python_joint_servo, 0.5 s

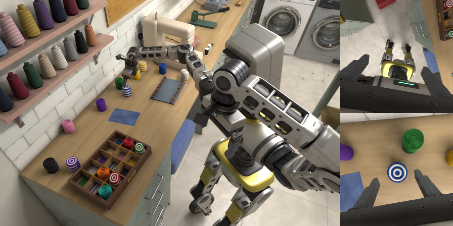R joints 84 105 -94 69 -87 64 6, 253 -745 108, 23 -21 -95, -68 -74 0, 73. L joints 157 26 -102 93 -29 106 -111, 267 83 482, 0 0 -100, 0 -100 0, 110. Torso joints 469. Base. Camera 582 379 993, -34 -61 -71, -88 48 1
right.servo_j([1.466, 1.839, -1.638, 1.202, -1.516, 1.115, 0.109])
right.gripper.move(0.073)
left.servo_j([2.746, 0.450, -1.786, 1.617, -0.501, 1.844, -1.936])
left.gripper.move(0.110)
torso.move(0.469)
base.move(0.000, 0.000, 0.000)

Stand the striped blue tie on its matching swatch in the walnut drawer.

right.servo_j([1.435, 1.782, -1.765, 1.133, -1.426, 0.978, 0.079])
